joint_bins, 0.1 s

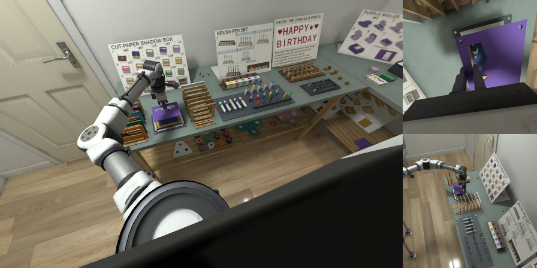R joints -35 78 83 75 -77 -92 52, 852 -28 67, 2 -2 -100, -100 2 -3, 16. Torso joints 668. Base. Camera 232 -24 643, 54 -19 -82, -33 -94 0

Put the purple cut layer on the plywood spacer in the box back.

128 129 127 128 128 128 128 0 128 128 128 128
